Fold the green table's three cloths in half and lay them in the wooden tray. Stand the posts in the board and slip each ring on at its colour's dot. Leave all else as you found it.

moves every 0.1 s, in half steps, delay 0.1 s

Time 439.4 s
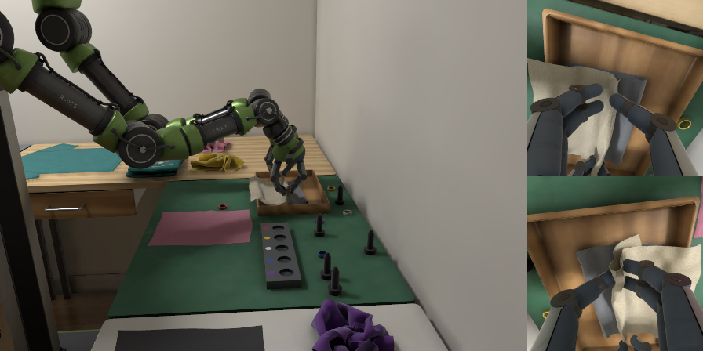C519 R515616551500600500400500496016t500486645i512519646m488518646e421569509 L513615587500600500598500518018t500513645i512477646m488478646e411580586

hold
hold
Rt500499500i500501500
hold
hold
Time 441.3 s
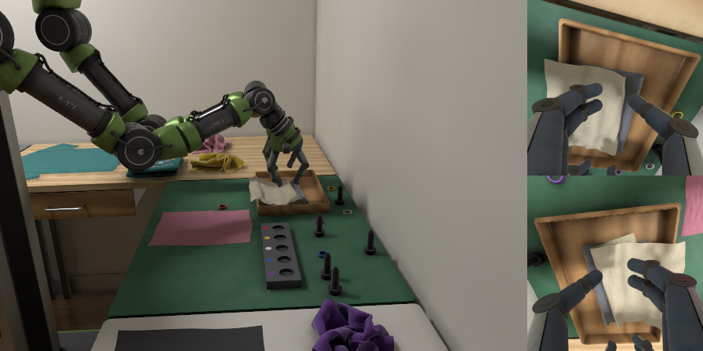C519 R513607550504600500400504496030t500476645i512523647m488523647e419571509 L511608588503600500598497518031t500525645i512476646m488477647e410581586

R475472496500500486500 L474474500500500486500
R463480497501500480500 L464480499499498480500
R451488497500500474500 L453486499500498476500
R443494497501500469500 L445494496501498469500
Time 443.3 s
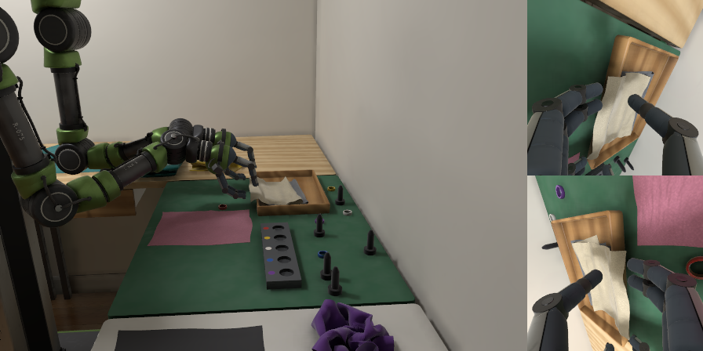C519 R485613549564577503423564497030t500476645i512523647m488523647e373597489 L483613587564577503575437519031t500525645i512476646m488477647e350598588

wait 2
R500502500t500495500i500504500m500505500 L500502500t500504500i500496500m500495499
R502504500501500504500 L502504500500500502500
R504510501501500506500t500496500i500504500 L504510499499500506500
R507512503499500508500 L506512499499500508500m500498500
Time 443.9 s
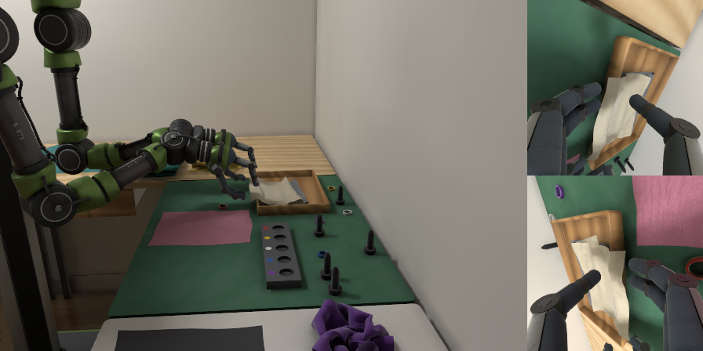C519 R485614549564577503423564496037t500472645i512526647m488526647e373597489 L483614587564577503575437519036t500527645i512474646m488474646e350598588

R507516505500500510500 L506516499500500510500
R507516505500500510500 L506514499500500510500
R507514505499500508500 L508512499499500508500
R509510503501500506500 L508510499499500506500
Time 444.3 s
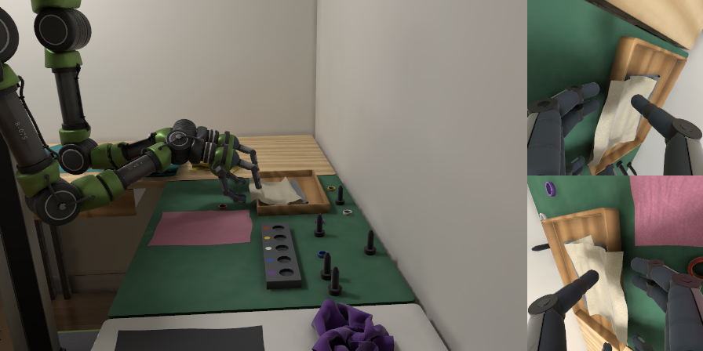C519 R487617550559581502420559496040t500471645i512528647m488528647e376596491 L485616587559580503579441520039t500529645i512473646m488472646e353598588

R508510501501500504500 L508508501
R510508498 L510506500501500504500
R510506500500500502500 L512504500
R512504500 L512502498
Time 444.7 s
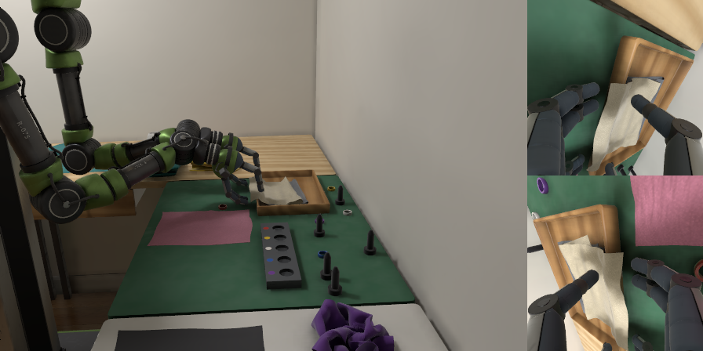C519 R488619550557582502418557497040t500471645i512528647m488528647e377596492 L486618587557582503580443520039t500529645i512473646m488472646e355598588

R514504500 L512502500
R514502500 L514500500
R514500500 L516498500
R514498500 L516498500
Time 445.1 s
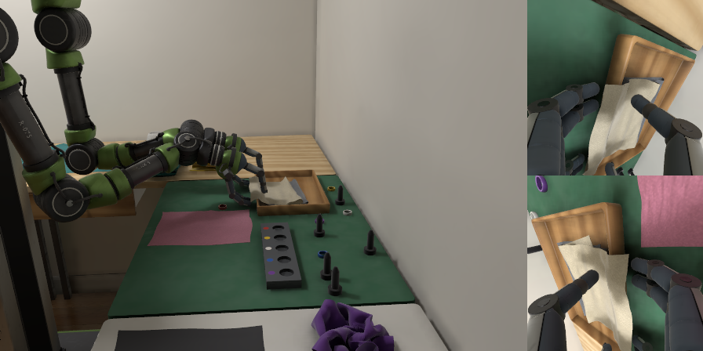C519 R490619550557582502418557497040t500471645i512528647m488528647e379595493 L489619587557582503581444520039t500529645i512473646m488472646e358598587

R514496500 L514496500
R512494500 L512496500
R508490499500500500500 L508492499
R504486499 L504488499
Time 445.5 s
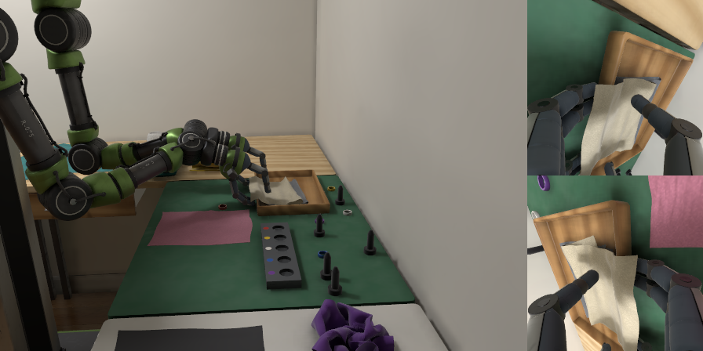C519 R493619551557582502418557497040t500471645i512528647m488528647e381594494 L491618587557582503581444520039t500529645i512473646m488472646e361598587

R500484498 L500486500
R498484498 L498486500
R498484498 L498486500
R498484498 L498486498
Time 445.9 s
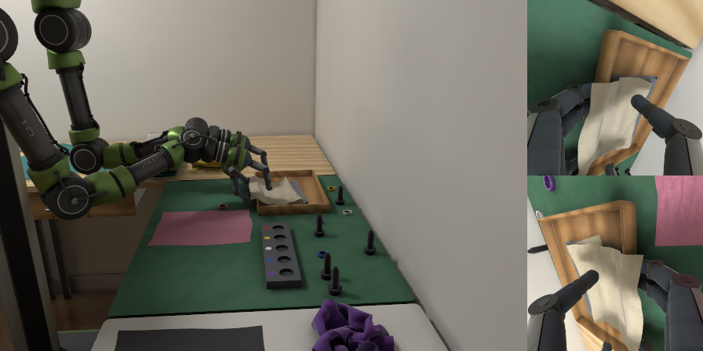C519 R494617551557582502418557497040t500471645i512528647m488528647e381594494 L492617587557582503581444520039t500529645i512473646m488472646e362598587

R500486498 L500488498
R500488498 L500490498
hold
hold
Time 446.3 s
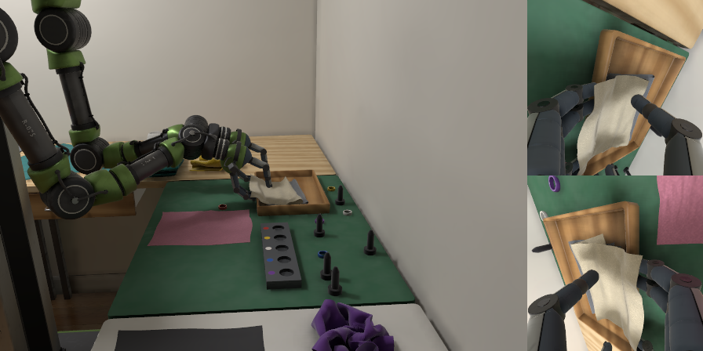C519 R494615550557582502418557497040t500471645i512528647m488528647e382594495 L492615587557582503580444520039t500529645i512473646m488472646e362598587

hold
R498498500
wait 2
R496500499t500505500i500494500m500495500 L496500499t500496500i500504500m500504500
R494500499 L494500499
R492500499t500505500i500494500m500495500 L492500499t500496500i500504500m500504500
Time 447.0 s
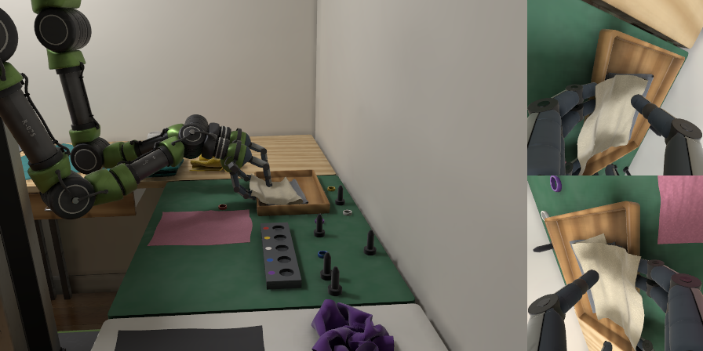C519 R494615550557582502418557497036t500473645i512526647m488526647e382594494 L492615587557582503580444520036t500527645i512474646m488473646e362598587

R492500499t500505500i500499500m500495500 L492500499t500496500i500504500m500504500
R492502499t500505500m500495500 L492502499t500496500i500504500m500504500
R491502497t500505500m500495500 L491502497t500496500i500504500m500504500
R491502497t500505500m500495500 L491502497t500496500i500504500m500504500
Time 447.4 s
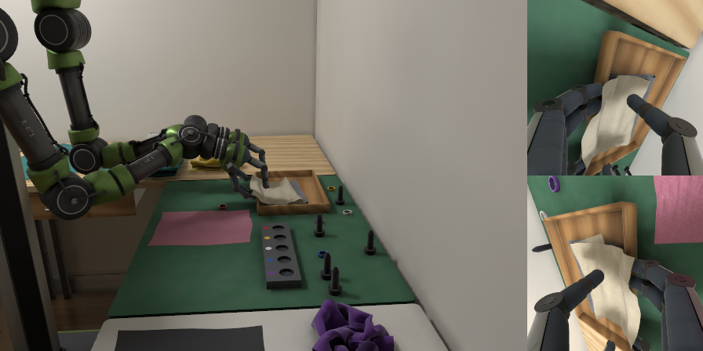C519 R493615551557582502418557497026t500478645i512523647m488521647e381594494 L491615587557582503581444520028t500523645i512478646m488477646e361598587

R491502497t500505500m500495500 L491500497t500496500i500504500m500504500
R492502499t500505500m500495500 L492500499t500496500i500504500m500504500
R492502499t500505500m500495500 L492500499t500496500i500504500m500504500
R490502500t500505500m500495500 L492502499t500496500i500504500m500504500
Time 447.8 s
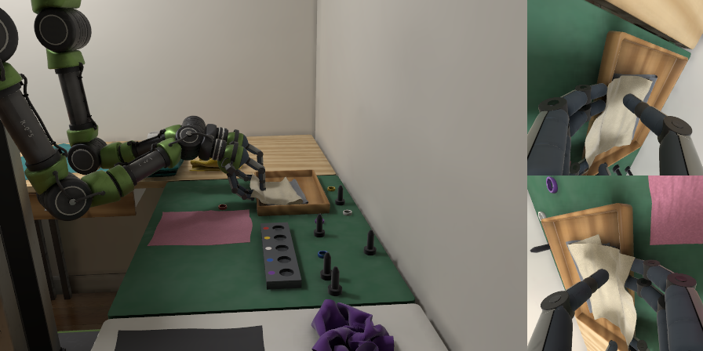C519 R491616550557582502418557497017t500485645i512523647m488514647e380595494 L490616587557582503580444520017t500517645i512483646m488483646e359598587

Rt500505500m500495500 L492502499t500496500i500504500m500504500
R494500499t500505500m500495500 Lt500496500i500504500m500504500
Rt500505500m500494500 Lt500496500i500504500m500504500
Rt500505500m500494500 Lt500496500i500504500m500504500
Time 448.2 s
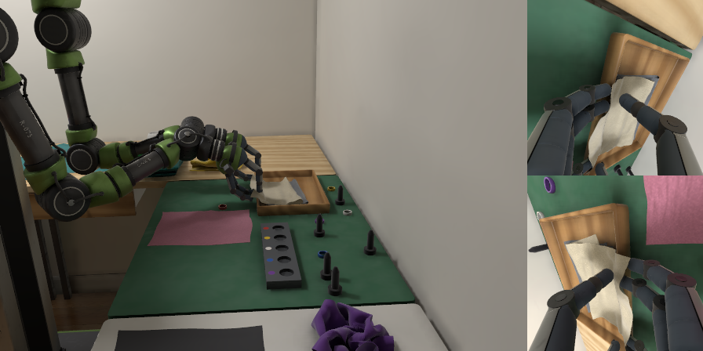C519 R490616550557582502418557497008t500491645i512523647m488509647e379595493 L489616587557582503580444520008t500513645i512488646m488487646e359598587

Rt500505500m500500499 Lt500496500i500504500m500504500
Rt500505500m500500499 Lt500496500i500504500m500504500
Rt500502499i500497499m500495498 Lt500496500i500504500m500505500
Rt500505497i500493498m500491497 Lt500496500i500504500m500505500
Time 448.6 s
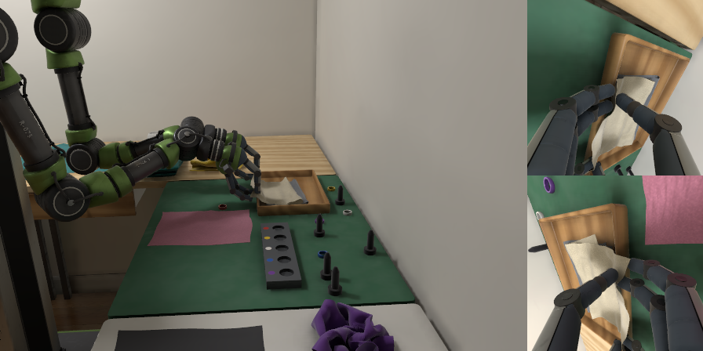C519 R490616550557582502418557496003t500496646i512523647m488508647e379595493 L489616587557582503580444520000t500509645i512492646m488491646e359598587

Rm500491498 Lt500496500i500505500m500505500
Rt500503498i500496499 Lt500495500i500505500m500505500
Rt500504498 Lt500494500i500506500m500506500
Rt500505498i500498500m500492497 Lt500495498i500504498m500504498
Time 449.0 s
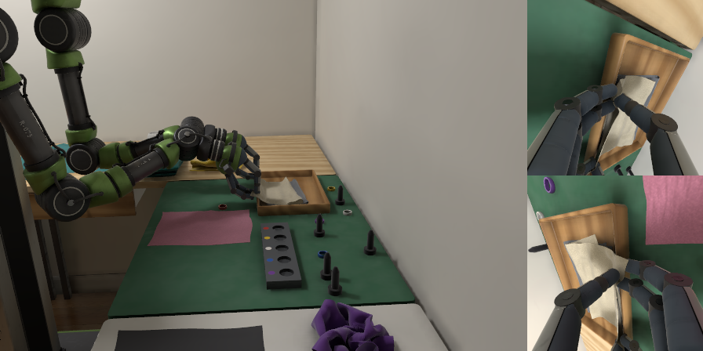C519 R490616550557582502418557497000t500496645i512517645m488506647e379595493 L489616587557582503580444520000t500507647i512495648m488494648e359598587

Rt500507497m500491497 Lt500489495i500509496m500510496
Ri500497499m500491496 Lt500483491i500514493m500514493
Rt500508496i500497499m500490496
Rt500509496i500497499m500489495 Lt500483491
Rt500510495i500497499m500488495
Rt500510495i500497499
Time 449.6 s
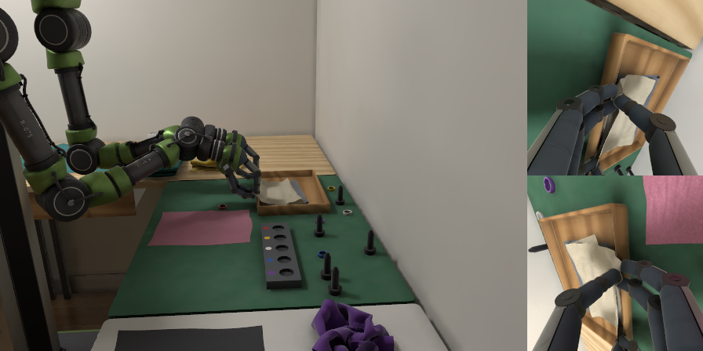C519 R490616550557582502418557497000t500498644i512513644m488506647e379595493 L489616587557582503580444520000t500505646i512495648m488496647e359598587

Rt500511494i500497499m500487494
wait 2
Rt500510495
hold
L498498500500500502500
R498496498500500502500 L498496500
R500492500 L500492500
R502488500501500504500 L500488500500500502500
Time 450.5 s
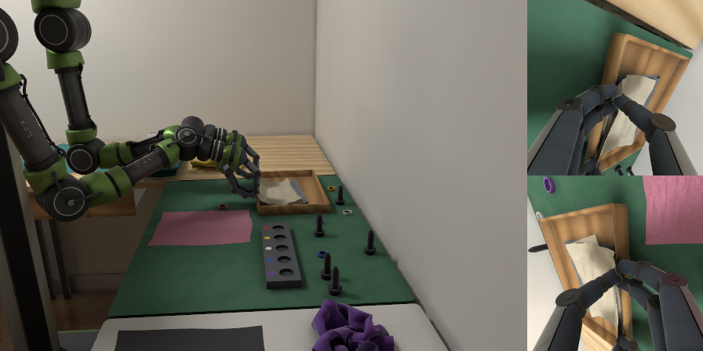C519 R490616550556582502418557497000t500499644i512512644m488506647e379595493 L489616587556583503581445520000t500505646i512495648m488496647e359598587

R502484500499500504500 L502484498499500504500
R502482498499500504500 L502482498499500506500
R504478499499500506500 L504478499499500506500
R504478499499500506500 L504476499501500506500
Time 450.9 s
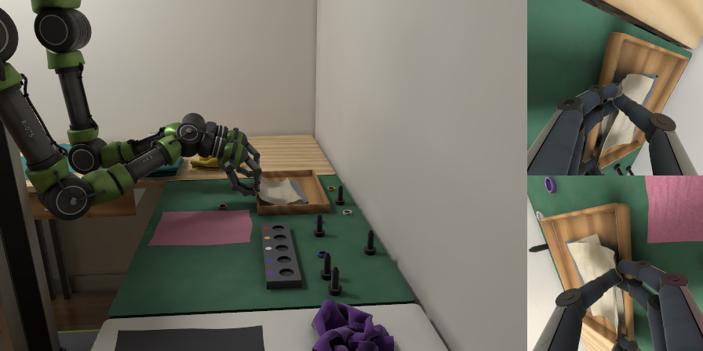C519 R491614550555584502416555496000t500499644i512512644m488506647e381594494 L489614587554584502582446520000t500505646i512495648m488496647e361598587

R506476499499500508500 L504474499501500508500
R506474499499500508500 L504474499499500508500
R508472499500500510500 L506472501500500510500
R508470499500500510500 L508470501500500510500
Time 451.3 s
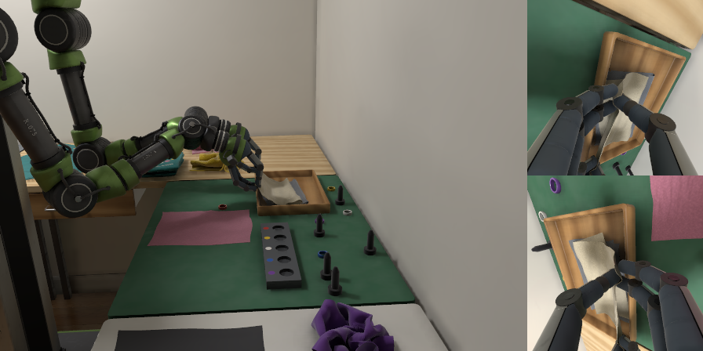C519 R492611551551586502414551496000t500499644i512512644m488506647e383593496 L490610587551586502584450520000t500505646i512495648m488496647e365598587

R508468499500500512500 L510468500500500512500
R510466498500500512500 L510466500500500512500
R510466498500500514500 L510466500500500514500
R510466498500500514500 L510464500500500514500
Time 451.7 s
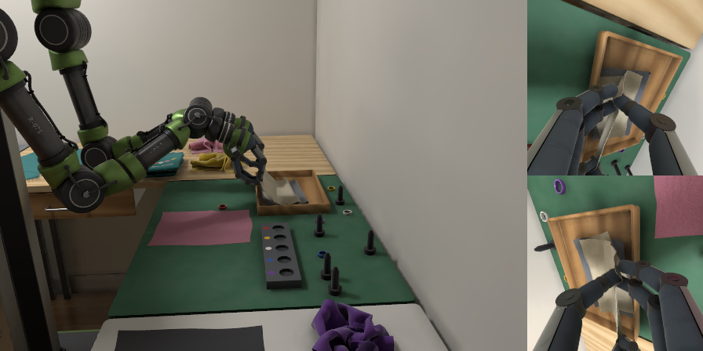C519 R494605551545590502411545496000t500499644i512512644m488506647e389591499 L492605587544590502588456520000t500505646i512495648m488496647e373597587

R510468498500500512500 L510466498500500512500
R510468498500500512500 L510468498500500512500
R508474499500500510500 L508474499500500510500
R506476499499500508500 L506478499499500508500
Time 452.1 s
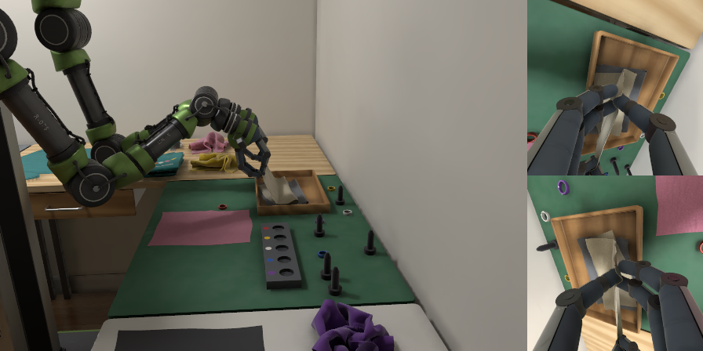C519 R495601551539592502408539496000t500499644i512512644m488506647e393589501 L493601587539592502590462520000t500505646i512495648m488496647e379595586

R504484499499500506500 L504484499499500506500
R502488500 L502488500
R500494498500500502500
L498496500500500502500
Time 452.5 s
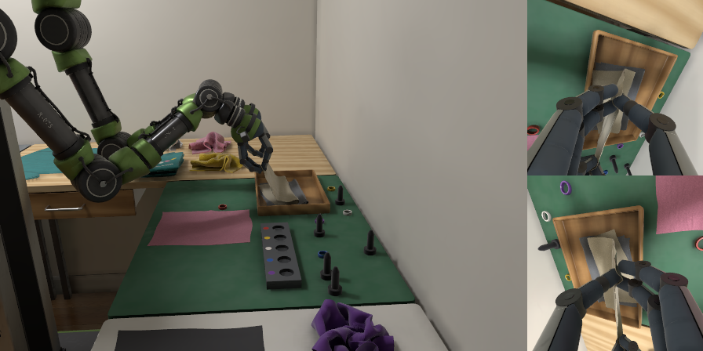C519 R496598551535594501406535496000t500499644i512512644m488506647e396587503 L494598587535594501592466520000t500505646i512495648m488496647e383594586

hold
hold
L500498498
hold
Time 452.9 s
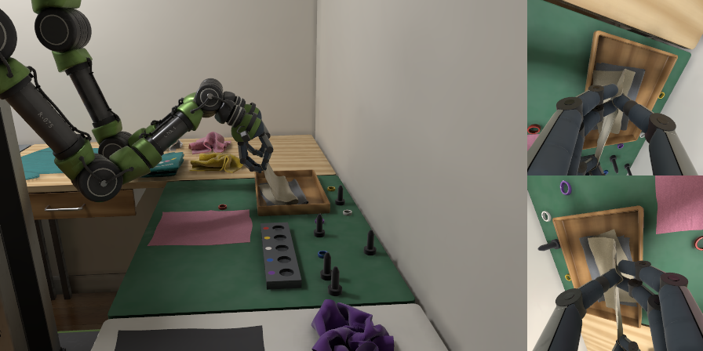C519 R496598551535594501406535496000t500499644i512512644m488506647e396587503 L494598588534594501592467520000t500505646i512495648m488496647e384594586

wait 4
R500496498 L498496500
R502492498500500502500 L500492500
R504486499501500504500 L504486499500500502500
R508480499499500506500 L508482499501500506500
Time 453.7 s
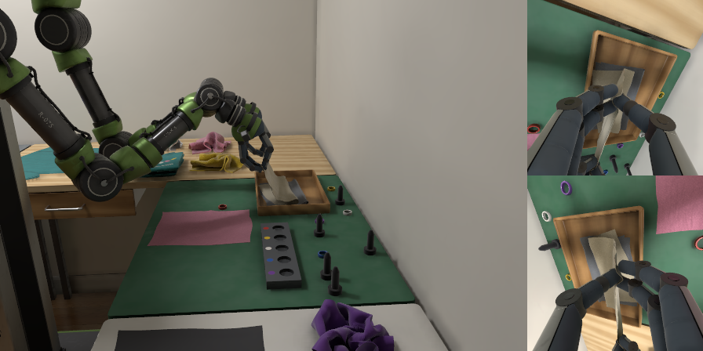C519 R497597551534594501406534496000t500499644i512512644m488506647e397587503 L495597588534594501592467520000t500505646i512495648m488496647e384594586

R512474500499500508500 L512474500499500508500
R516470498499500508500 L516468500500500510500
R518462499500500510500 L518462501500500510500
R518458499500500512500 L520458501500500512500
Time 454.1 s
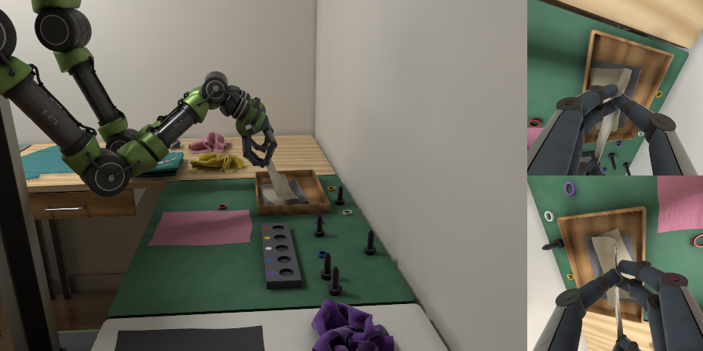C519 R499594551530595501405530496000t500499644i512512644m488506647e401585505 L497593588530596501593471520000t500505646i512495648m488496647e390592586

R520454499500500512500 L520456501500500512500
R522456499500500512500 L520454501500500512500
R520456499500500512500 L520456499500500512500
R518456499500500512500 L518454499500500512500
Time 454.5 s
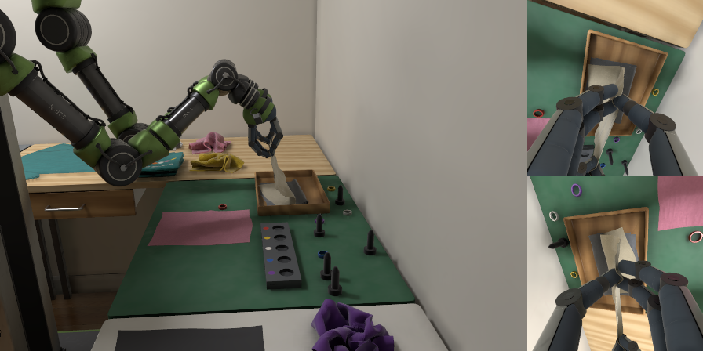C519 R502587551523597501403523496000t500499644i512512644m488506647e408579508 L500587588523597501595477520000t500505646i512495648m488496647e399587586

R514454500500500510500 L514454500500500510500
R510454498500500510500 L510454500500500510500
R506454499500500510500 L506454499500500510500
R502454498500500510500 L502456500500500510500
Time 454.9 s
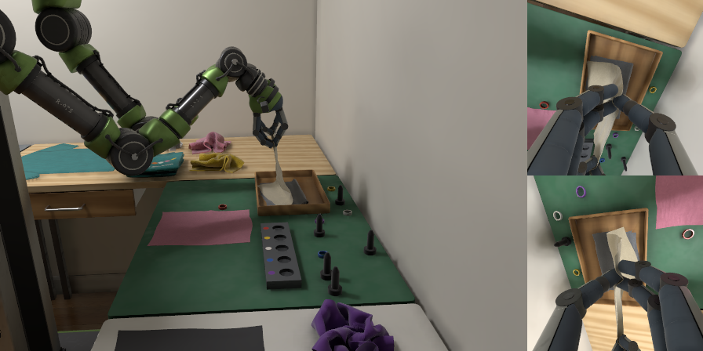C519 R505580551517599501402517496000t500499644i512512644m488506647e414574511 L503580588517599500597484520000t500505646i512495648m488496647e408582586

R502454498499500508500 L500456498499500508500
R500456498499500508500 L500456498501500508500
R498456498499500508500 L500454498501500508500
R498456498499500508500 L498454498501500508500
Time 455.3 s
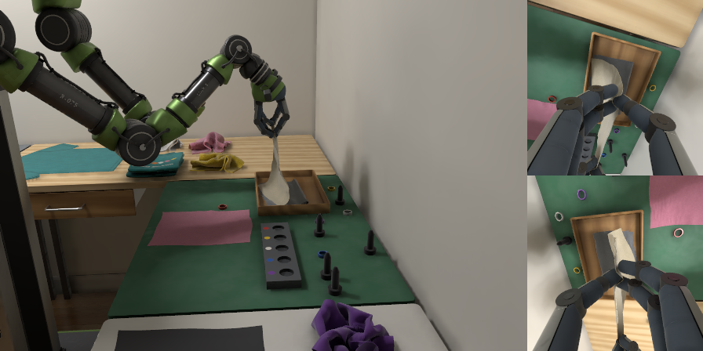C519 R505572551511599500401511496000t500499644i512512644m488506647e420567513 L503572588511599500597489520000t500505646i512495648m488496647e416576586

R496456499499500508500 L496456499499500508500
R496458499501500508500 L494458499499500508500
R490460498501500508500 L492460499499500508500
R486462498501500508500 L488460500499500508500
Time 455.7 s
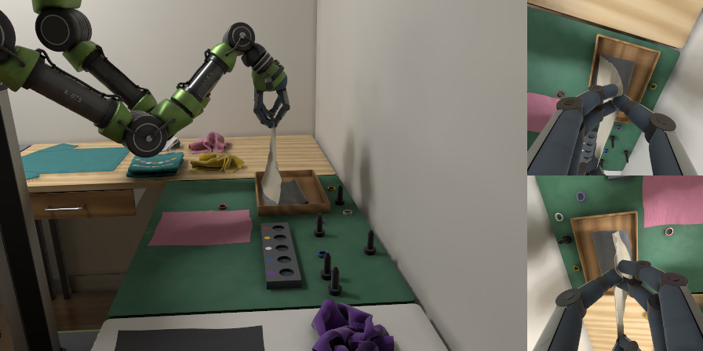C519 R505566551507600500400507496000t500499644i512512644m488506647e423564515 L503566588507600500598493520000t500505646i512495648m488496647e420573586

R479464497499500508500 L480464499499500508500
R475468498499500508500 L473468498499500508500
R469474497499500506500 L469474497
R465480497499500506500 L465480497501500506500
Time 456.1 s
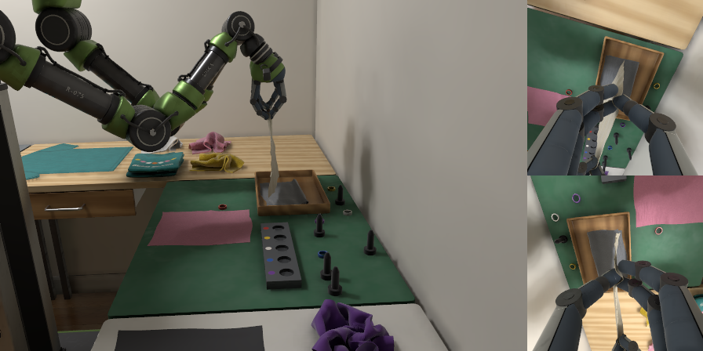C519 R501560551502600500400502496000t500499644i512512644m488506647e425560516 L499560588502600500598498520000t500505646i512495648m488496647e424569586

R461484496 L463484497
R459490496 L459490496501500504500
R459494496500500502500 L457494496
R457498496 L457498496
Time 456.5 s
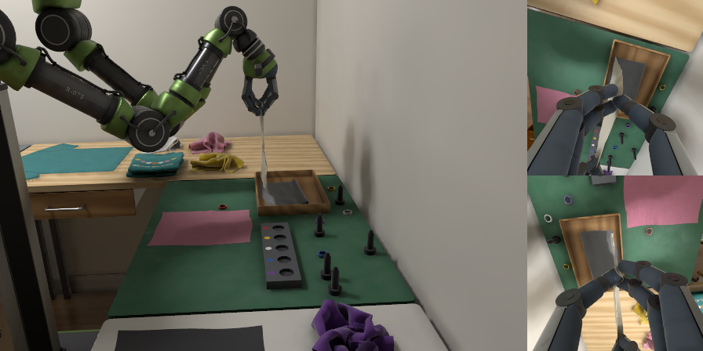C519 R496558551501600500400501496000t500499644i512512644m488506647e424561517 L494558588501600500598499520000t500505646i512495648m488496647e423570585

R457500496 L457500496500498502500
R455502497 L457502494
R457502496 L459502494
R461502496 L461502496498500500500
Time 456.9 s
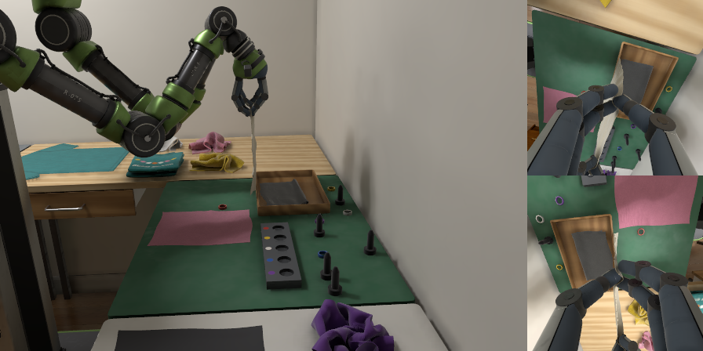C519 R489559551500600500400500496000t500499644i512512644m488506647e421564517 L487558587500600500598500521000t500505646i512495648m488496647e420572585

R467500495 L467500497
R473500496 L471500496
R479500497 L479500497
R486500498 L486500498
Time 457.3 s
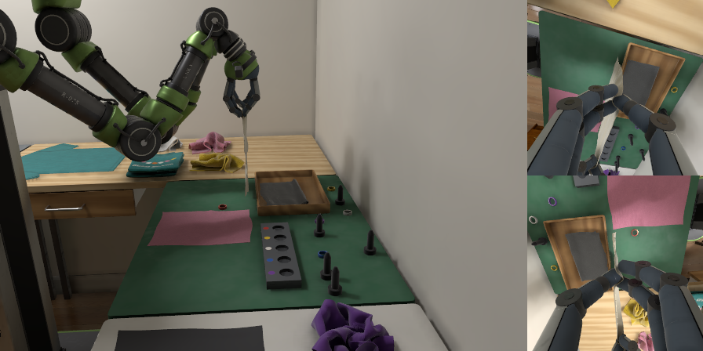C519 R484559550500600500400500496000t500499644i512512644m488506647e418567517 L482559587500600499598500521000t500505646i512495648m488496647e418575585

hold
hold
hold
L498498498
